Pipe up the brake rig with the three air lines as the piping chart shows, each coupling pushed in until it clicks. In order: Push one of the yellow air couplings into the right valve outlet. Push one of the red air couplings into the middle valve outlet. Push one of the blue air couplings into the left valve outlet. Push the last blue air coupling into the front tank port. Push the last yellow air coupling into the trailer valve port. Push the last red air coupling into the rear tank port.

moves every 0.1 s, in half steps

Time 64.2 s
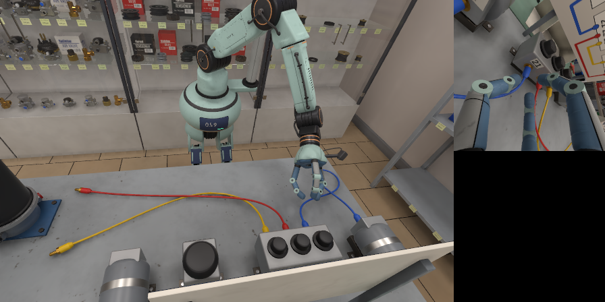C543 R570633345492548412410459486030t500477647i520512647m481511646e537535438

R396496487503514501500
R398496488503516501500
R395496485503516501500
R395498485503514501500
R393498486502514499500
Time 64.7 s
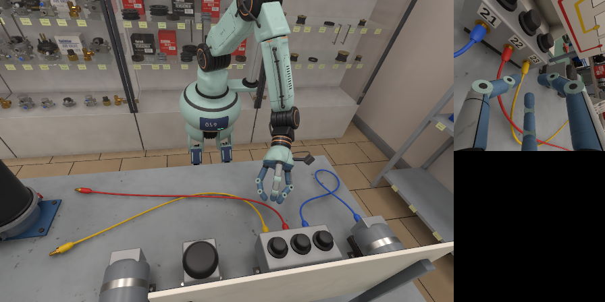C543 R538632341480550416409459497030t500477647i520512647m481511646e525530435

R396498484502514499500
R398498483503514501500
R395500482503514501500
R396500484502514499500
R396500484502514499500
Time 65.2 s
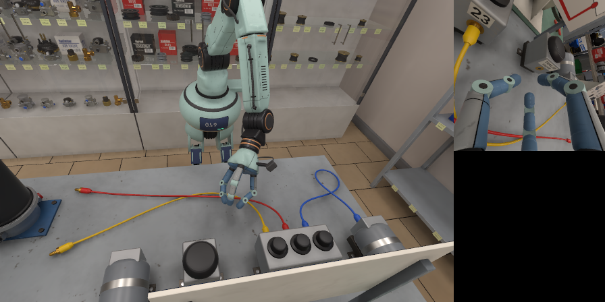C543 R509632336470552420409460509030t500477647i520512647m481511646e513528432

R396500484503514501500
R395500482503514501500
R398500483502514499500
R395502482500514500500
R397502481500514500500
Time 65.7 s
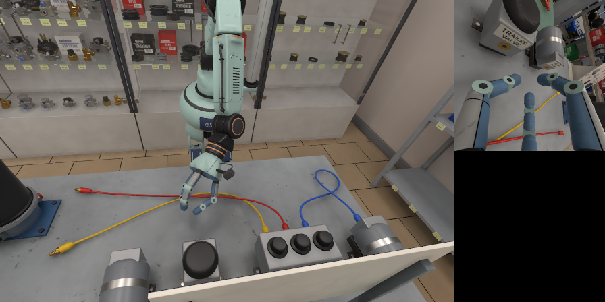C543 R481633331460553425410460519030t500477647i520512647m481511646e502528429

R395502482503514501500
R395504482503514501500
R399506485502514499500
R398506483502514499500
R395508482502516499500
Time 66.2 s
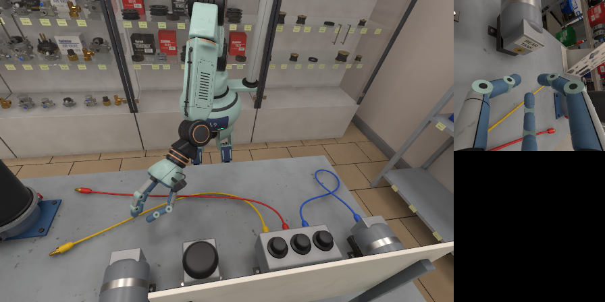C543 R451634326451555432413460530030t500477647i520512647m481511646e490532425

R398508483500516500500
R396512484500516500500
R400516482502516499500
R401522481503516501500
R403532480501518502500
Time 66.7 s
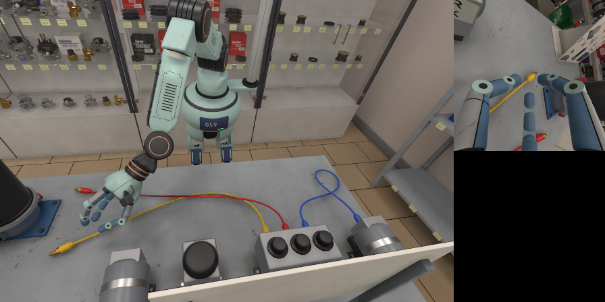C543 R423639321441556442419460543030t500477647i520512647m481511646e478542419

R411540482500520500500
R426546482500520500500
R447546486500516500500
R468542489500512500500
R486530492500508500500
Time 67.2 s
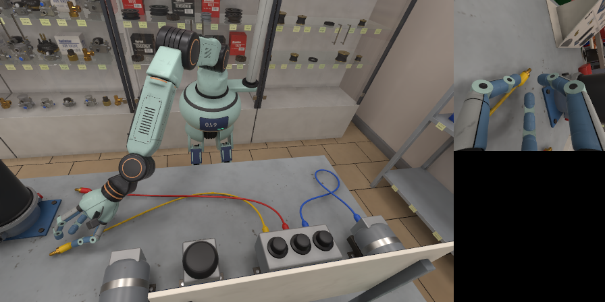C543 R407650317434557451426460555030t500477647i520512647m481511646e471559412

R496516498
R500506500500502500500
hold
hold
R497502495
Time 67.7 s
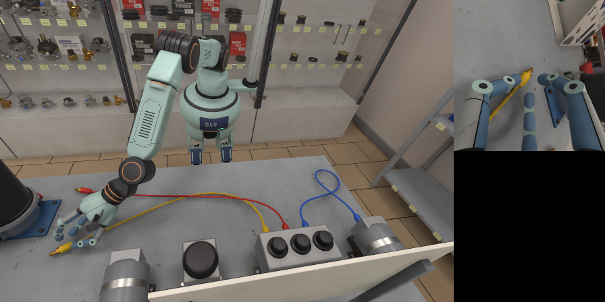C543 R407652317433557452427460556030t500477647i520512647m481511646e471561411

R493506493
R488514488
R484520486
R486520490
R491518494498498501500
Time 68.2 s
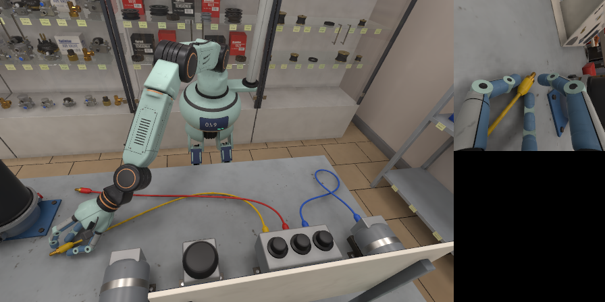C543 R403656314433557452427460556030t500477647i520512647m481511646e469567409

R495512496
R499508498
R500506500
Rm499500500
R498506501
hold
Rt500509501i495497500m508494501
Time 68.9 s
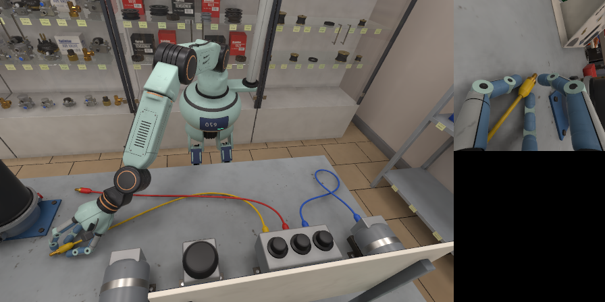C543 R403657313433556451427461555029t500478646i520512647m481512646e468569409

Rt500516498m511492498
hold
Rt500509498m504494497
Rt500506498m504491496
hold
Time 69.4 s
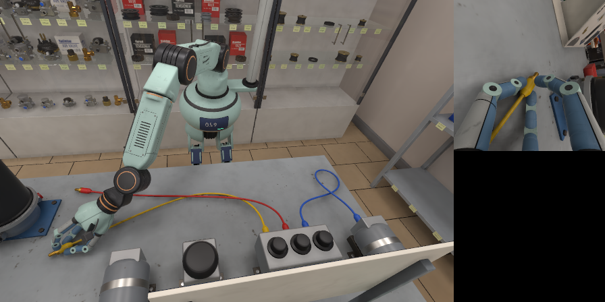C543 R403657314433556451427460555017t500487647i515509647m486512647e468569409

Rt500505498m505490496
hold
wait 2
Rt500522488m514489493
Rt500524486m515488491
Rt500522487
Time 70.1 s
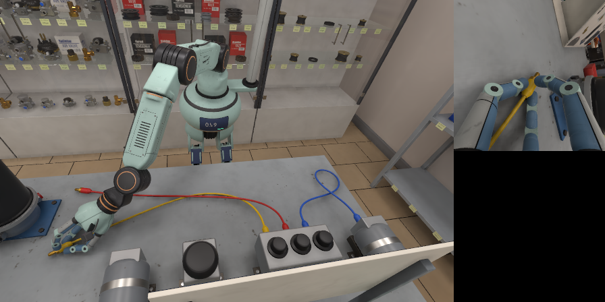C543 R403657314433556451427460555015t500492645i515509647m486516648e468569409

Rt500516490m514481490
Rt500512492m514478489
Rm515478489
Rt500512493
hold
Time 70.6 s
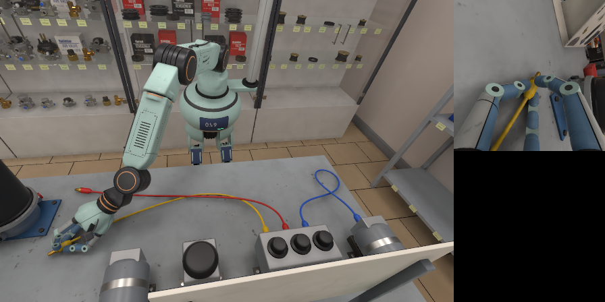C543 R403657314433556451427460555015t500494644i515509647m486517648e468569409

hold
R501488509
R499476524500498500500
R498474553500494500500
R498478581500490500500
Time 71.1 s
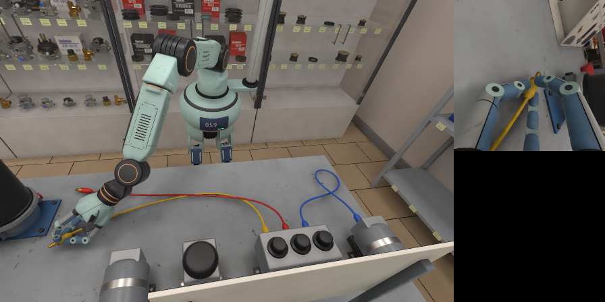C543 R403654320434556450426460554015t500494644i515509647m486517648e468561412

R498484600500488500500
R498490607500488500500
R499496609502488499500
R500500610502488499500
R505500615500486500500
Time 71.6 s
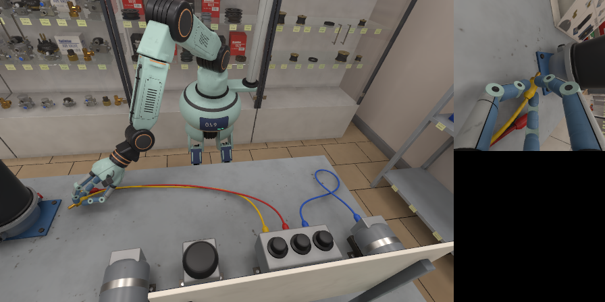C543 R402651349440556443420460545015t500494644i515509647m486517648e464542423

R514500611500486500500
R531500603502484499500
R547500595502484499500
R565498582500482500500
R580496566500482500500
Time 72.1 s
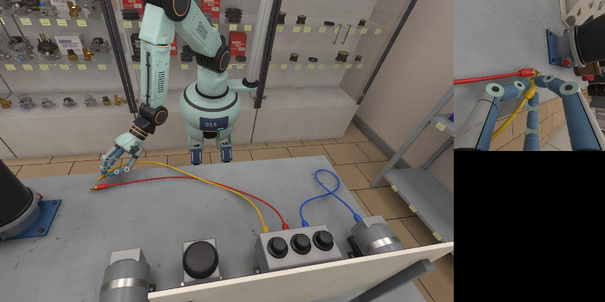C543 R413651376450556435414460532015t500493644i515509647m486517648e462532432

R598496545500482500500
R605494522500482500500
R609494501500480500500
R607494483500480500500
R602494468500480500500
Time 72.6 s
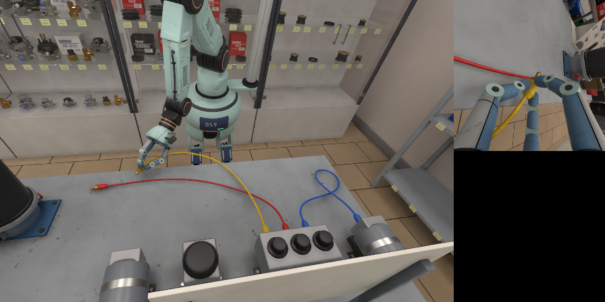C543 R441649381462557427410460517015t500493644i515509647m486517648e474527432

R599492451500478500500
R593490438502478499500
R585492431502478499500
R578492421500478500500
R572492415500478500500
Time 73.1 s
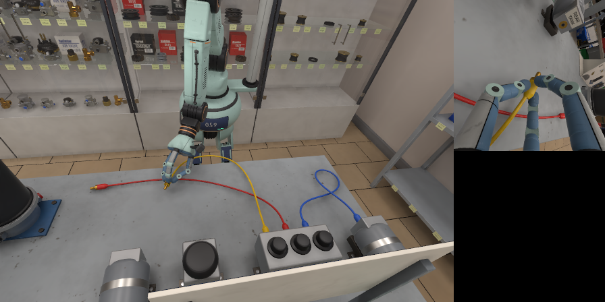C543 R464647366475557422408460500015t500493644i515509647m486517648e487526431

R569492413502478499500
R565492415502480499500
R564494413502480499500
R562496410500478500500
R550498417500480500500
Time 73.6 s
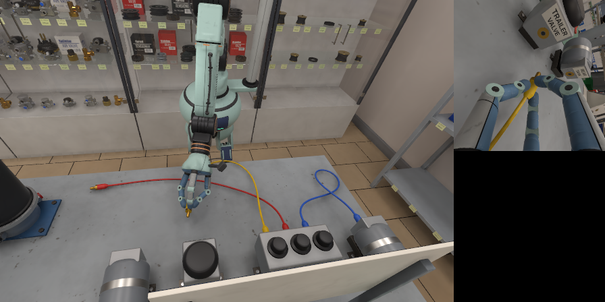C543 R483645342490558419410460482015t500493644i515509647m486517648e493530427

R539500426502482499500
R523502446502486499500
R510502466500492500500
R504502483500496500500
R500500496
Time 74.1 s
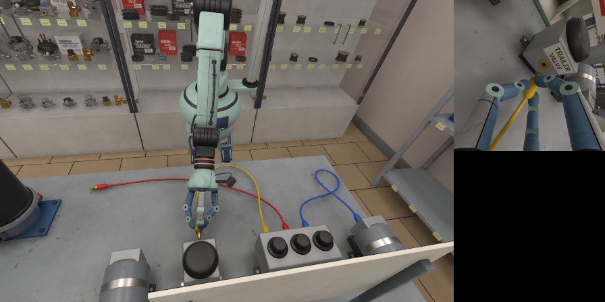C543 R492646327501559419413460471015t500493644i515509647m486517648e494535423

hold
hold
R499500491500498500500
R499498484502496499500
R500500481
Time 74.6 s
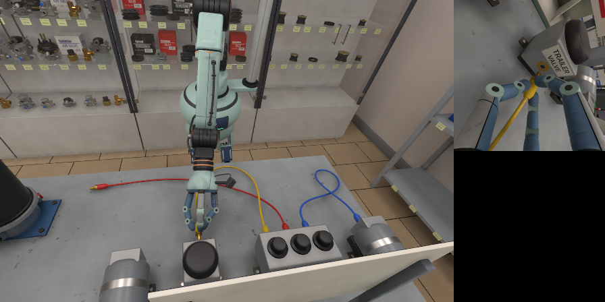C543 R491646325502559419413461469015t500493644i515509647m486517648e493535422

R501500478
R504500479
R503498482
R504498483
R504498483
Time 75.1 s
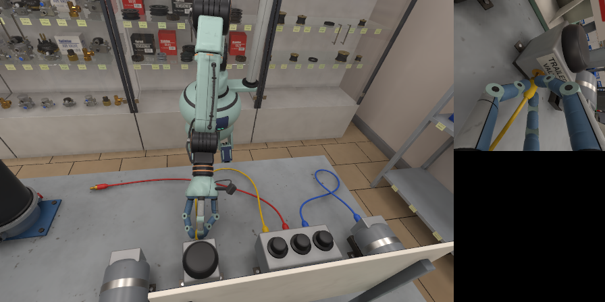C543 R492646320502559420413461469015t500493644i515509647m485517648e493538421

R504500483
R505498481
R504500483
hold
hold
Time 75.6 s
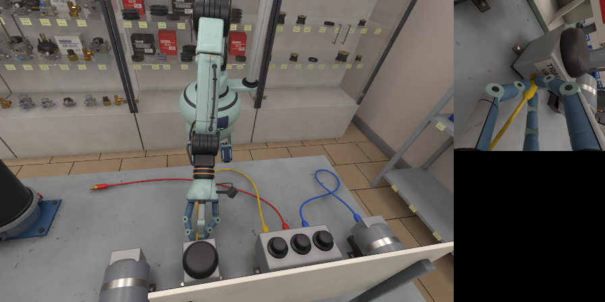C543 R493646318502560420413461469015t500494644i515509647m485516648e494539420

R501500494500500500500t500507497m509491496
R500500500497498499500t500499500m501500500
R494504506487492498500t500498500i502501500m498501500
R488508515478484499500t500496500i504502500m497501500
R485510521475480497500t500489500i506503500m494500499
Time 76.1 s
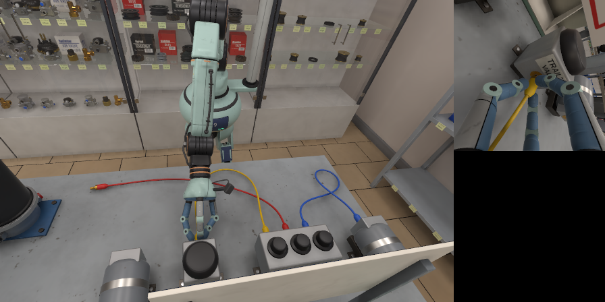C543 R492646319507553415415459467019t500490645i516509647m483518648e491540419

R482510525475482497500t500486501i503502500m495497499
R490508518485488498500t500487501i501501500m499495499
Rt500494501m501495499
Rt500500501m502496499
hold
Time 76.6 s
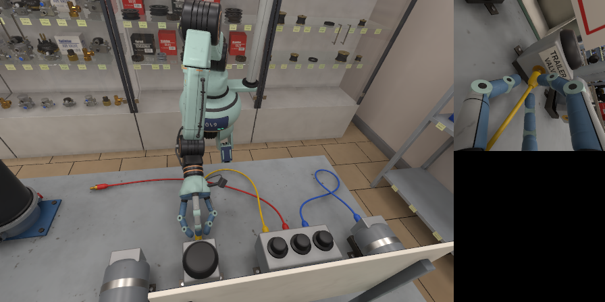C543 R490647322516543411417456464030t500477647i519511647m480512647e487543417

Rt500504501i495497500m505496500
Rt500505500
R499500498t500506500i495497500
Rt500506500i499499500m505497500
Rt500506500m505497500
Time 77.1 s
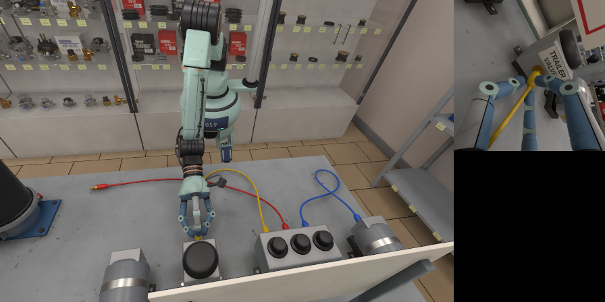C543 R490647322516543411417456464017t500485647i516509647m486508647e487543417

Rt500506499i500500499m505497499
Rt500506499m506497499
Rt500505500m505497500
Rt500504500m504497500
Rt500506497i491495496m508495495
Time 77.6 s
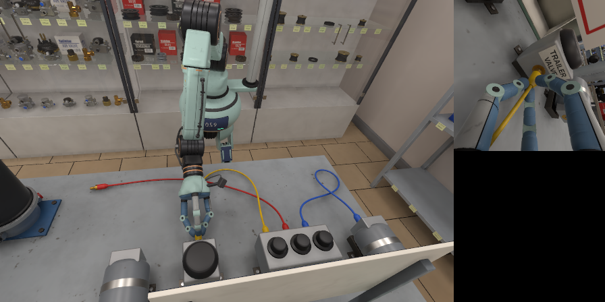C543 R489647322516543411417456464010t500490647i517509647m490506648e487543417

Rt500518489i476486486m523487483
Rt500526482i467481476m532481472
Rt500521487i473485482m527484479
R501502497500500500500t500516490i478488486m522487484
Rt500512493i483491491m517490489
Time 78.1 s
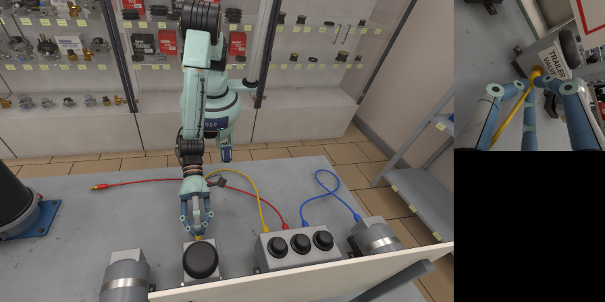C543 R489647322516542411417456465007t500492646i514508646m491505647e487543417

R502502492t500508496i488494495m512493493
R502502487t500505498i492496497m508495496
R505502481
R506502475
R505500471
